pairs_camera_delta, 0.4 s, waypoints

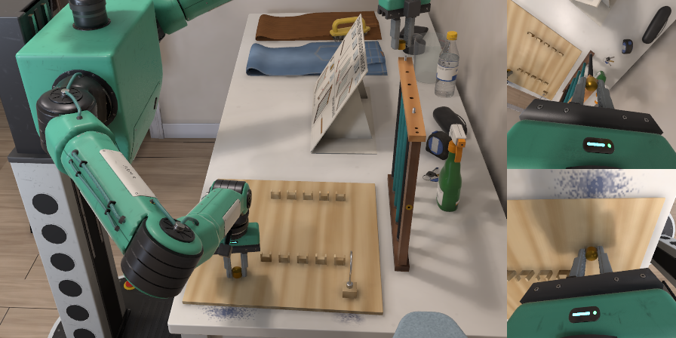R -38 229 1406, 5 82 57, -100 7 -1, 23. L 350 -301 1483, 6 83 56, 95 -22 23, 22. Base. Camera 1757, -5 -82 -57

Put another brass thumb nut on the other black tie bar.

R: position x=+0 y=-7 z=-5 rotation rx=+0.0 ry=+0.0 rz=-0.1 grip=-11 | L: position x=+0 y=+0 z=+0 grip=-10 | base forward=+0 left=+0 turn_left=+0.0
